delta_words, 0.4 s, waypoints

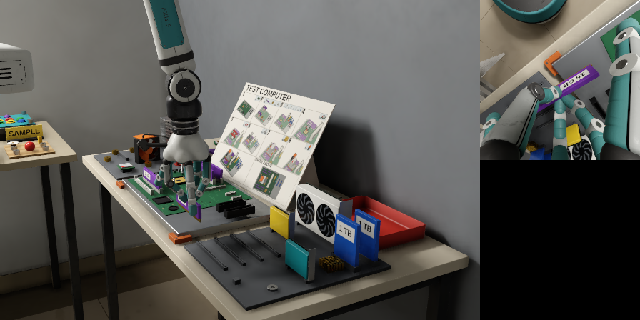R -115 449 1197, 2 100 1, 89 -2 46, 3, tips 0 -9 145, 104 -34 136, 5 8 146, -6 8 146, -105 -34 136. Base. Camera 555, 0 29 96, 100 0 0

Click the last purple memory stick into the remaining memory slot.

R left 52 up 22 away 101 tipaway 0 open 32t500535468i492502505m480473471r521471470l510503507 B500500500
